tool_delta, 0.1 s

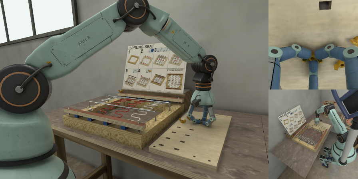R 275 284 670, 0 100 0, -37 0 93, 10, tips 0 -13 131, 10 6 130, -12 7 131. Base. Camera 283, -1 18 98, 100 4 0

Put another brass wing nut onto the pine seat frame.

R500500500500500500490t500515489i481490483m521488481 B500500500
